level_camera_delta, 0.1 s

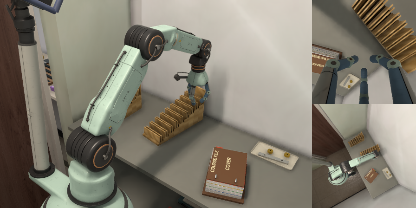R 183 730 1212, 1 100 0, 49 0 87, 33, tips 0 -24 146, 21 12 147, -21 12 147. Base. Camera 949, 0 53 85, 100 0 0

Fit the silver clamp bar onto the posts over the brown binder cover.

R501500500t500500500i500499500m500500500 B500467501
